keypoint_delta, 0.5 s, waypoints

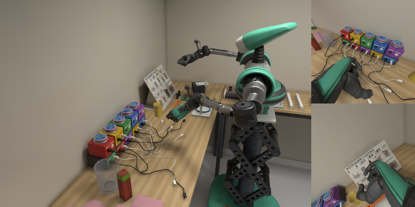R 163 534 1792, -72 47 -51, -49 16 86, 16, tips 17 25 107, 17 69 108, 7 44 74, -10 40 66, -21 39 60. L 88 713 1294, -16 78 61, 91 -12 39, 42, tips 15 -4 125, 16 -77 109, 7 -44 74, -10 -40 66, -21 -39 60. Base. Camera 895, -2 43 90, 100 4 0

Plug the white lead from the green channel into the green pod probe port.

R500500500502500497498501505t500500500m500500500r500500500l500500500 L490545521535513470569502519t501480482i500507499m500500500r500500500l499500499 B500500500
